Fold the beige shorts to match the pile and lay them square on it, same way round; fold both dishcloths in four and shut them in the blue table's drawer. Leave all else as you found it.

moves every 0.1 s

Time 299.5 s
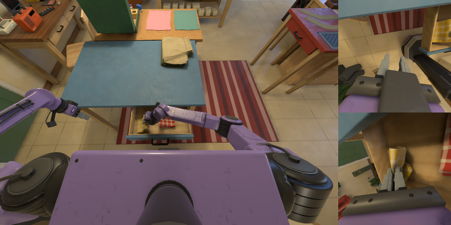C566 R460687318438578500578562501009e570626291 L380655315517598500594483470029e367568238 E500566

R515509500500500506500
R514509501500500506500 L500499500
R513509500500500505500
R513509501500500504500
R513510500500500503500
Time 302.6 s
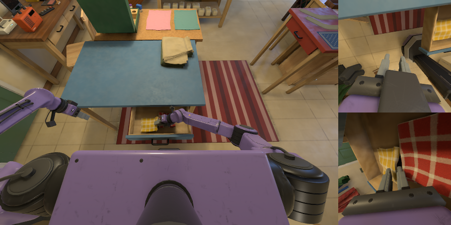C566 R479698319427569499569573500017e586629281 L380655315517598500594483470029e367568238 E500566

R516492501500499495500
R516490501500499494500
R515489500500499493500
R512486500500500491503
R511484500500500490500
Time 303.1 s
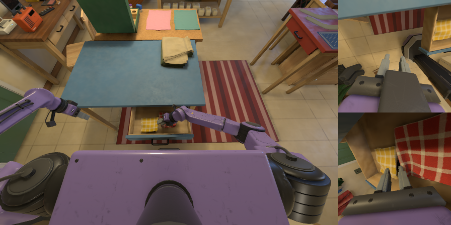C566 R485695319433574499574567501024e592625283 L380655315517598500594483470029e367568238 E500566

R509481500500500488500
R508478500500500488500
R507475500500500487503e501486515
R507472500500500487500e499485516
R506469499500500487500
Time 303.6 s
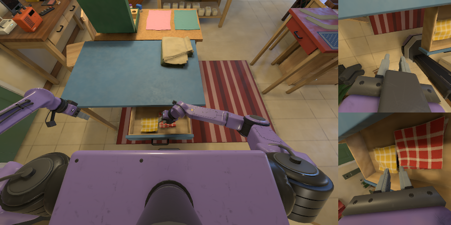C566 R489685319449586499586551501026e593619289 L380655315517598500594483470029e367568238 E500566

R504466499500500487500
R503466499500500488500
R502475499500499491500
hold
hold
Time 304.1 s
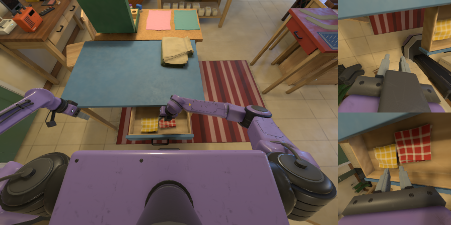C566 R490673319462593499593538501026e592612296 L380655315517598500594483470029e367568238 E500566

R500499500
hold
R500500499
R503500494502501500500
R507500487504501500496
R513500478508502501500
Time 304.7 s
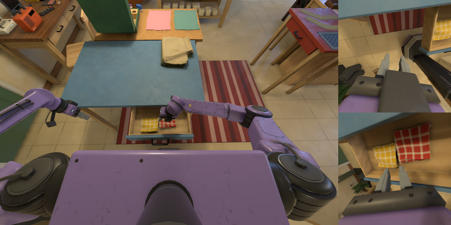C566 R491673317462593501593538501023e593612296 L380655315517598500594483470029e367568238 E500566

R517500471510502501494
R520501465513502501500
R521501462514503501496
R521501462515503501500e524506474
R520501463515503501496e522507473
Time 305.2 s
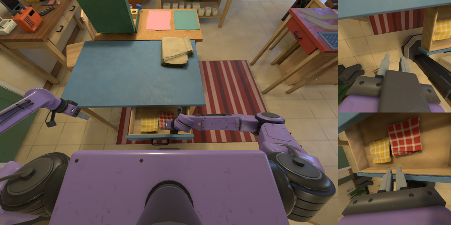C566 R499673303461590519592538505013e603613287 L380655315517598500594483470029e367568238 E500566

R519501466515503501500e518507473
R518503468516503501500e516507473
R518508469516504501500e513509471
R517514469517504501492e511512468
R516520472517504501500
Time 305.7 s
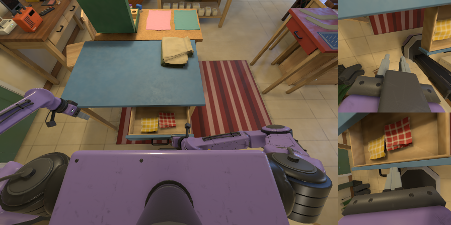C566 R507675289462583541592538509000e610616275 L380655315517598500594483470029e367568238 E500566

R514524478517503501500
R510529486516502501500
R507532494513502501500
R504535500511502501500
R503535503508502500500
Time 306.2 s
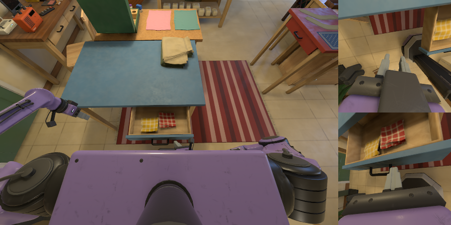C566 R511688283463571560592536514000e609622266 L380655315517598500594483470029e367568238 E500566

R502531504507501500500
R501525504505501500500
R500515503
hold
hold
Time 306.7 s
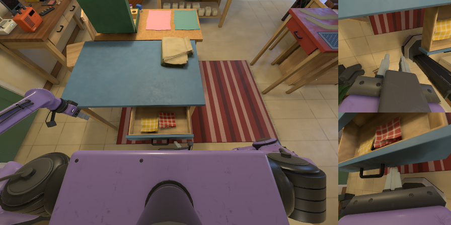C566 R511698284464567565592536515000e606626265 L380655315517598500594483470029e367568238 E500566

hold
R500500501
R500500503
R500500506
R501500509
R501500512e502498502
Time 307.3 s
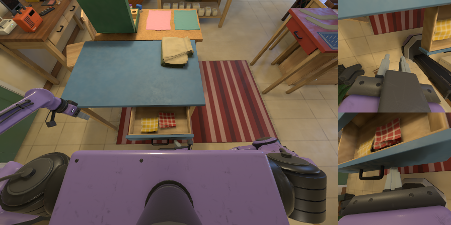C566 R512698286464567565592535515000e606625266 L380655315517598500594483470029e367568238 E500566

R501500515e502497503
R500500517e502497505
R500500520e501496508
R499500524e500496509
R499500526500500500500
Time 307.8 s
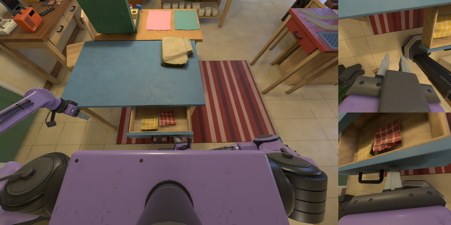C566 R512698294464567565592536515000e606624268 L380655315517598500594484470029e367568239 E500566

R499500527
R500499528
R500499529
R500499529
R500499530
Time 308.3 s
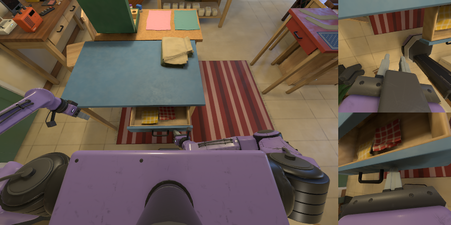C566 R511698305464568564592536515000e606622273 L380655315517598500594483470029e367568238 E500566

R500499531
R500499532
R500499533
R500500533
R500500534e496497509
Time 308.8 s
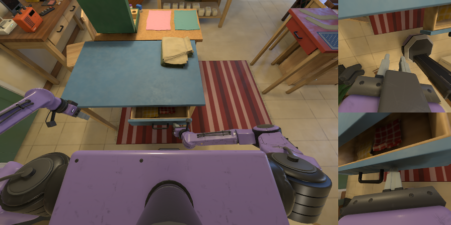C566 R511698318463568564592536515000e604620278 L380655315517598500594484470029e367568238 E500566

R500499535
R500499536
R500499537
R500499537
R500499536
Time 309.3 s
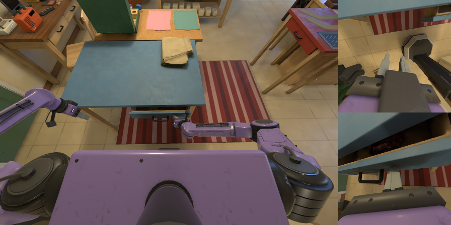C566 R511698333463568564592536515000e602618283 L380655315517598500594484470029e367568238 E500566

R500499533
R500499528
R500499522
R500499514
hold
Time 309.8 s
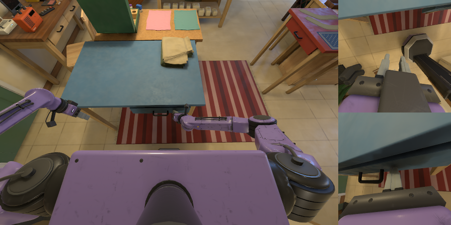C566 R511698343464568564592536515000e599616287 L380655315517598500594483470029e367568238 E500566

hold
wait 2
R501500502
R501500504
R501500505
R500500506
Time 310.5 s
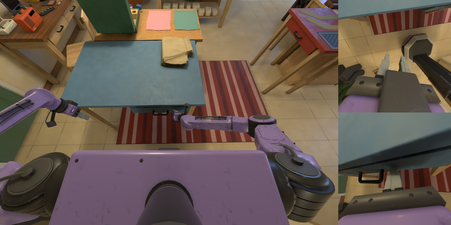C566 R511698344464567564592536515000e599616288 L380655315517598500594483470029e367568238 E500566

R500500506
R500500506
R500500506
R501500506
R501500506
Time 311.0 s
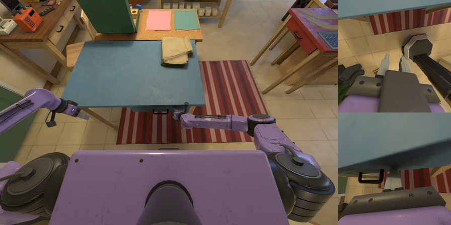C566 R511698346464567564592536515000e598616289 L380655315517598500594483470029e367568238 E500566

R501500506501500500500
R501500507
R500499507
R500499506
R500499506
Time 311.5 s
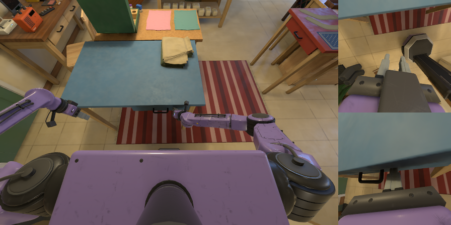C566 R511698348463567565592536515000e597616289 L380655315517598500594483470029e367568238 E500566

R500499506
R501499506
R501499506
R501499506
R500499507
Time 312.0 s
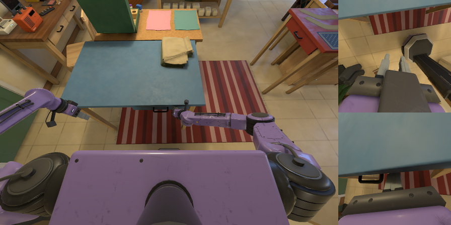C566 R511698350463567564592536515000e597616290 L380655315517598500594483470029e367568238 E500566

R500500507
R500500500500500500500
R500500500501500500500
hold
hold
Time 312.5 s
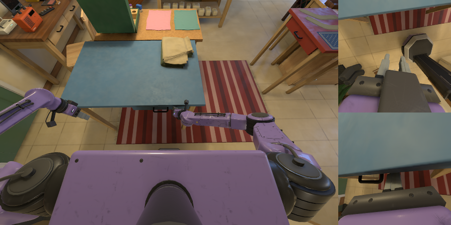C566 R511698350464567565592536515000e597616290 L380655315517598500594483470029e367568238 E500566

hold
hold
R502499495501500500510 L500500499
R504499489 L500499498500500500507
R507499479 L500498496
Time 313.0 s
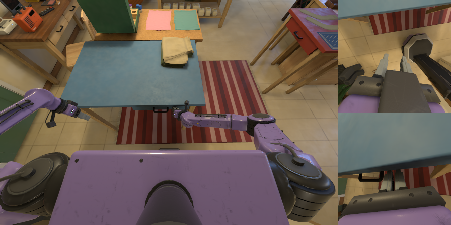C566 R512698348464566565592535515010e598616289 L380655315517598500594483470036e368568238 E500566

R508498472500500500510 L500498494500500500508
R510496468499500500500 L500497493
R511494467498499500514 L500498493500500500509
R513491467496499500500 L500497493
R514489468494498500515 L501497492500500500510
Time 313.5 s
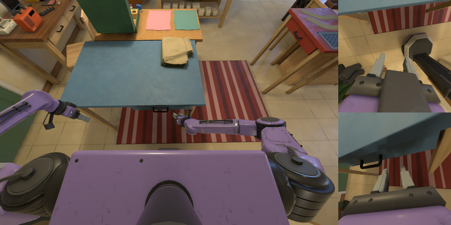C566 R516695334463568563592536515047e605614284 L380654312517598500594483470063e368567235 E500566

R517485471493498500500 L501497492
R520482473493498501514 L501497492500500500509
R522479475493499501500 L500497492
R524476477493499501514 L500497492500500500510
R526473479493498500500 L500497492
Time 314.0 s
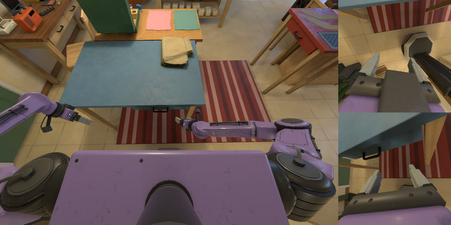C566 R525687323461574555591538513077e616605279 L380653309517598500594484470082e368565232 E500566

R528471482493498500511 L500497493500500500508
R528470485493498501500 L501497493
R526472487494499501506 L501497494500500500504
R522476491495499501500 L501497495
R517481494496499500500 L500498496
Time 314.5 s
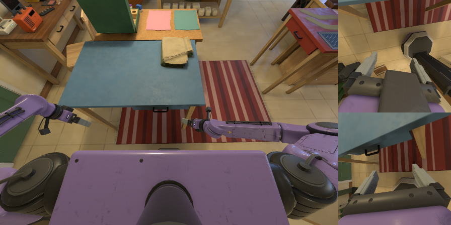C566 R536675317459578547591540512094e627591271 L380652306517598500594484470094e369564229 E500566

R510488498
hold
L500500500
hold
hold
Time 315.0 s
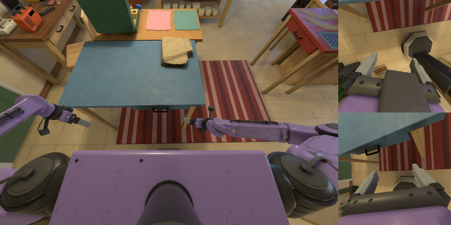C566 R537673317459579546591540512094e629588268 L380652305517598500594484470094e369564228 E500566

hold
hold
hold
hold
hold
